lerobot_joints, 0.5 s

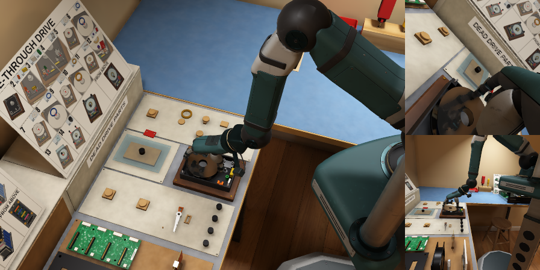R joints -47 53 124 -41 -6, 384 369 51, 14 5 -99, 61 79 13, 62, tips 16 -6 124, 14 99 125, 6 45 66. Torso joints 740. Base. Camera -340 606 1145, 59 -19 -79, -31 -95 0
{"j1.pos": -47.3, "j2.pos": 52.8, "j3.pos": 123.7, "j4.pos": -41.0, "j5.pos": -6.3, "grip.pos": 65, "thumb_x.pos": 15.7, "thumb_y.pos": -5.5, "thumb_z.pos": 124.2, "index_x.pos": 14.2, "index_y.pos": 98.7, "index_z.pos": 125.1, "middle_x.pos": 6.3, "middle_y.pos": 44.6, "middle_z.pos": 66.2, "t1.pos": 740.4, "forward.pos": 0.0, "left.pos": 0.0, "turn_left.pos": 0.0}

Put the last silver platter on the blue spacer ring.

{"j1.pos": -47.3, "j2.pos": 53.7, "j3.pos": 123.1, "j4.pos": -41.5, "j5.pos": -7.0, "grip.pos": 49, "thumb_x.pos": 15.1, "thumb_y.pos": 1.5, "thumb_z.pos": 125.6, "index_x.pos": 14.3, "index_y.pos": 92.5, "index_z.pos": 126.3, "middle_x.pos": 6.3, "middle_y.pos": 44.6, "middle_z.pos": 66.1, "t1.pos": 740.4, "forward.pos": 0.2, "left.pos": 0.0, "turn_left.pos": 0.0}
